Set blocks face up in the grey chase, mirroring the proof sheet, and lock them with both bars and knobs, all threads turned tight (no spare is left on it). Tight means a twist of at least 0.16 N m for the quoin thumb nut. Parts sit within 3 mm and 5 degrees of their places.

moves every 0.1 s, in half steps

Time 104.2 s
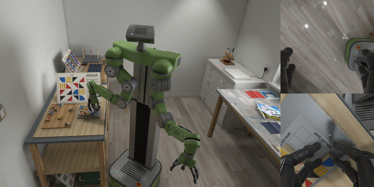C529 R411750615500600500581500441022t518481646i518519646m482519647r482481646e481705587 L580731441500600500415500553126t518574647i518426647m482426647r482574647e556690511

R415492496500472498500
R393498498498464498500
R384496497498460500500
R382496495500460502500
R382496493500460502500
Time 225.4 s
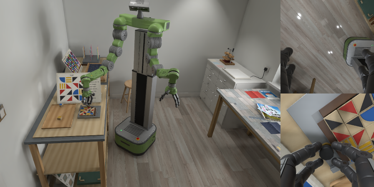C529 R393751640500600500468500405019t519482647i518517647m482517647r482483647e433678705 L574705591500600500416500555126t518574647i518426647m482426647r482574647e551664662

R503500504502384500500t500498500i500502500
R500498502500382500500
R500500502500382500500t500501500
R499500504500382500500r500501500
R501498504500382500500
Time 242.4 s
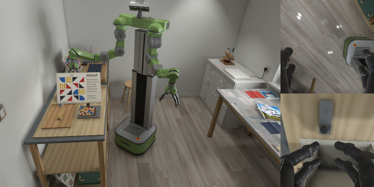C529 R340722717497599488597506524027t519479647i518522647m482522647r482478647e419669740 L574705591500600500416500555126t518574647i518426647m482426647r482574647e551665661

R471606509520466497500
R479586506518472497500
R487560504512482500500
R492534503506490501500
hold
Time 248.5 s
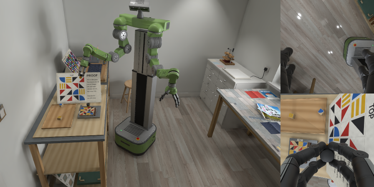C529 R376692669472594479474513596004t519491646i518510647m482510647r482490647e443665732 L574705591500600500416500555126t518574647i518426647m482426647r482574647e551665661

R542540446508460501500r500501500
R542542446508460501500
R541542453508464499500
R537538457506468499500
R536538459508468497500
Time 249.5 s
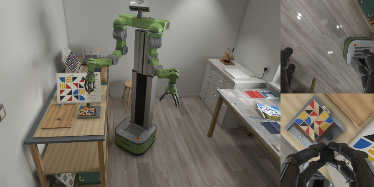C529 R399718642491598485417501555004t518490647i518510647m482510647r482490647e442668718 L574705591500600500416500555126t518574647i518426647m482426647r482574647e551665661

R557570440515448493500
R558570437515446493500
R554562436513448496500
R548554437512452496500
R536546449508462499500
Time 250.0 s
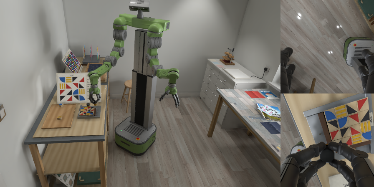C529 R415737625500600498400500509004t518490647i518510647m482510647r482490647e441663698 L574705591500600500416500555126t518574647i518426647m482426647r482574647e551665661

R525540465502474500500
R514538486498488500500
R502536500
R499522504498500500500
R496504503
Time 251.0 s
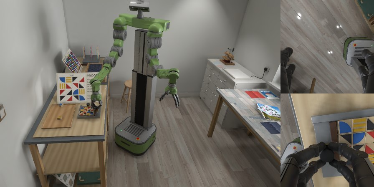C529 R418747620500600500400500497004t518490647i518510647m482510647r482490647e440663691 L574705591500600500416500555126t518574647i518426647m482426647r482574647e551665662

R497496507
hold
hold
hold
R500500502
R500504502
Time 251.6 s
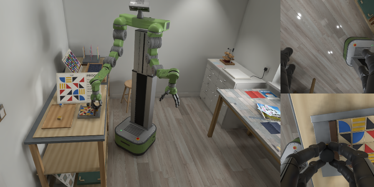C529 R418747620500600500400500498004t518490647i518510647m482510647r482490647e440663691 L574705591500600500416500555126t518574647i518426647m482426647r482574647e551665662

R500506502
R500508502
R500506502
R500506502
R501510504
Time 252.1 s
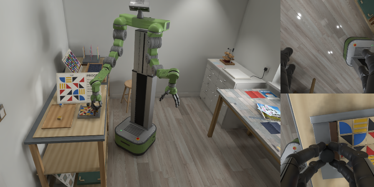C529 R418749620500600500400500497004t518490647i518510647m482510647r482490647e440663690 L574705591500600500416500555126t518574647i518426647m482426647r482574647e551665662

R501498504
hold
hold
hold
hold
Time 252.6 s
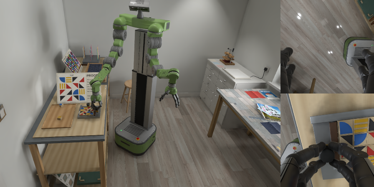C529 R418749620500600500400500497004t518490647i518510647m482510647r482490647e440663690 L574705591500600500416500555126t518574647i518426647m482426647r482574647e551665661

R499496504
hold
R499500504
R500502502
R500504502
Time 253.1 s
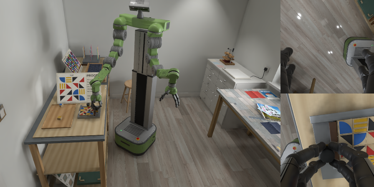C529 R418749620500600500400500498004t518490647i518510647m482510647r482490647e440663690 L574705591500600500416500555126t518574647i518426647m482426647r482574647e551665662

R501504504
R499502504
R499502504
R499502504
R501502504
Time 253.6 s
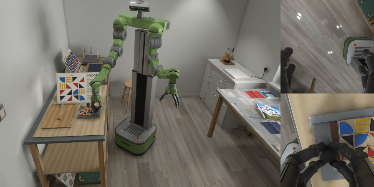C529 R418750620500600500400500497004t518490647i518510647m482510647r482490647e440663690 L574705591500600500416500555126t518574647i518426647m482426647r482574647e551665662

R501504504
R500504502
R498504502
R498502502
R498504502
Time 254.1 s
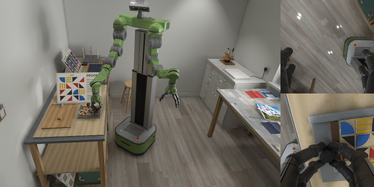C529 R418752620500600500400500498004t518490647i518509646m482510647r482489647e440663690 L574705591500600500416500555126t518574647i518426647m482426647r482574647e551665662

hold
hold
hold
R501502504
hold
R501504504
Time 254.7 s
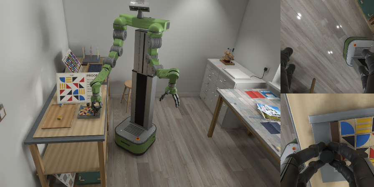C529 R418752620500600500400500498004t518490647i518509646m482510646r482489647e440663689 L574705591500600500416500555126t518574647i518426647m482426647r482574647e551665661

hold
R501500504
R499498504
R499500504
R501498504
hold
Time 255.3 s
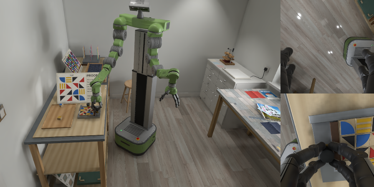C529 R418752620500600500400500498004t518490647i518510647m482510647r482490647e440663690 L574705591500600500416500555126t518574647i518426647m482426647r482574647e551665661

hold
R503496504
R502496502
R500498500
R500500502
R500502502
R500504502
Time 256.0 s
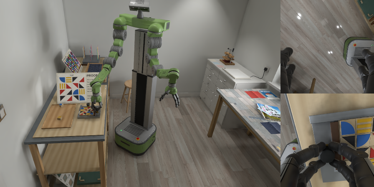C529 R418752620500600500400500498004t518490647i518510647m482510647r482490647e440663689 L574705591500600500416500555126t518574647i518426647m482426647r482574647e551665661

R500504500
R500502500
R498500500
R498498500
R498500502
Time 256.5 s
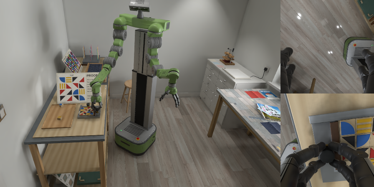C529 R418752620500600500400500498004t518490647i518510647m482510647r482490647e440663689 L574705591500600500416500555126t518574647i518426647m482426647r482574647e551665661

R499502504
R499502504
R499504504
R498502502
R497500505
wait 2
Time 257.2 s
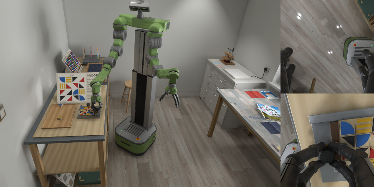C529 R418752620500600500400500497004t518490647i518509646m482510646r482489647e440663690 L575705591500600500416500555126t518574647i518426647m482426647r482574647e552665661

R499502506
R499504506
hold
R497502507
R497500507
R499502506
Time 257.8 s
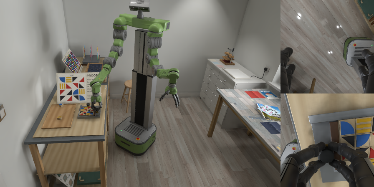C529 R418752620500600500400500497004t518489647i518509646m482510646r482489647e440663690 L575705591500600500416500555126t518574647i518426647m482426647r482574647e551665662

hold
R499504506
hold
R499506506
R499504508
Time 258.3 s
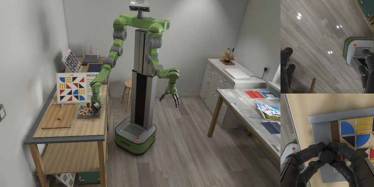C529 R418752620500600499400500497004t518490647i518509646m482510646r482489647e440663690 L575705591500600500416500555126t518574647i518426647m482426647r482574647e551665662

R499500508
R501502506
R501504506
R501504506
R501506506
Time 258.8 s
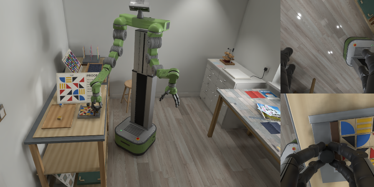C529 R418752620500600499400500497004t518490647i518509646m482510646r482490647e440664690 L574705591500600500416500555126t518574647i518426647m482426647r482574647e551665662

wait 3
R499504506
hold
hold
R501502506
R499500506
hold
R499500506
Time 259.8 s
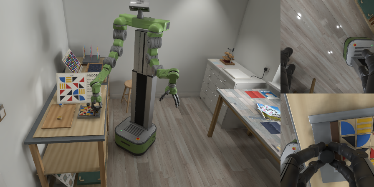C529 R418752620500600500400500497004t518490647i518510646m482510647r482490647e440664690 L574705591500600500416500555126t518574647i518426647m482426647r482574647e551665662

R501496508
R501498506
R501498504
hold
hold
R501500504
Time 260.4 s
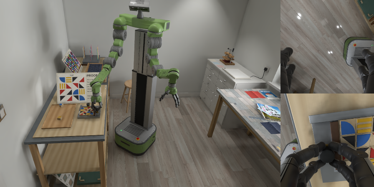C529 R418752620500600500400500497005t518490647i518510647m482510647r482490647e440664690 L574705591500600500416500555126t518574647i518426647m482426647r482574647e551665662

R501504504
R501506504
hold
R500504502
R498502502
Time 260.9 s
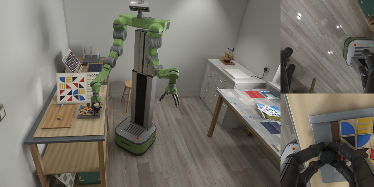C529 R418752620500600500400500498004t518490647i518510646m482510647r482490647e440663689 L574705591500600500416500555126t518574647i518426647m482426647r482574647e551665661

R498500502
hold
R501502504
hold
R501504504
hold
R497502505
R499500504
hold
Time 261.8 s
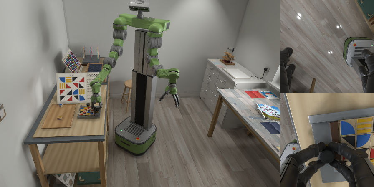C529 R418752620500600500400500497005t518490647i518510646m482510646r482490647e440663690 L575705591500600500416500555126t518574647i518426647m482426647r482574647e552665661

R501502504
hold
R501504504
R499504504
R499500506
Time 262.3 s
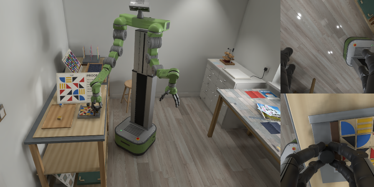C529 R418752620500600500400500497004t518490647i518510646m482510646r482490647e440663690 L575705591500600500416500555126t518574647i518426647m482426647r482574647e551665661

hold
hold
R501502504
R501504504
hold
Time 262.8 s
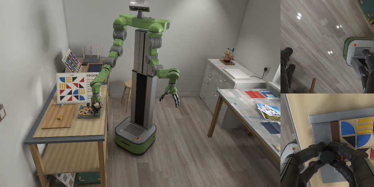C529 R418752620500600500400500497004t518490647i518510646m482510646r482490647e440663690 L574705591500600500416500555126t518574647i518426647m482426647r482574647e551665662

R499502506
R499500508
R501500508
R501500508
R501498508
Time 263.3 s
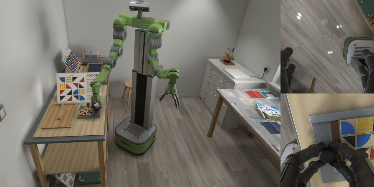C529 R418752620500600500400500497005t519490647i518510647m482510647r482490647e440664690 L574705591500600500416500555126t518574647i518426647m482426647r482574647e551665662

R501500506
R501502506
R501504506
R501504504
R501506504
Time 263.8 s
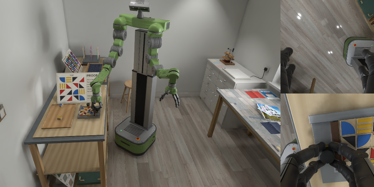C529 R418752620500600500400500497005t518490647i518510647m482510647r482490647e440664690 L575705591500600500416500555126t518574647i518426647m482426647r482574647e551665662

R501504506
R503500506
R503500504
R503502504
R501504504
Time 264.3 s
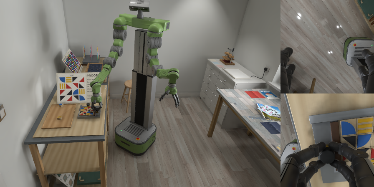C529 R418752620500600500400500498005t518490647i518510647m482510647r482490647e440664690 L574705591500600500416500555126t518574647i518426647m482426647r482574647e551665661

hold
hold
hold
hold
R500504502
R498502498
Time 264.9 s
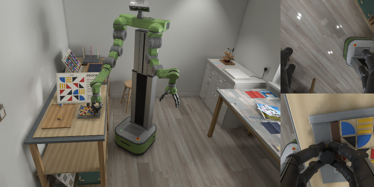C529 R418752620500600500400500498004t518490647i518510647m482510646r482490647e440663689 L574705591500600500416500555126t518574647i518426647m482426647r482574647e551665661

hold
R498498502
hold
R500500502
R501502504
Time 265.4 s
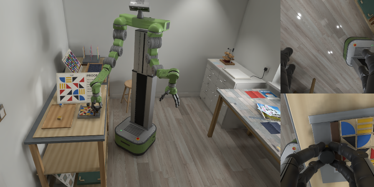C529 R418752620500600500400500498005t518490647i518510647m482510647r482490647e440663689 L574705591500600500416500555126t518574647i518426647m482426647r482574647e552665661

hold
hold
R496500503
R494500501
hold
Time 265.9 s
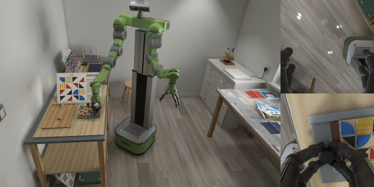C529 R418752620500600500400500497005t518489647i518509646m482509646r482489647e440663689 L575705591500600500416500555126t518574647i518426647m482426647r482574647e552665661

R495498505
R496496503
R498500502
hold
R499502504
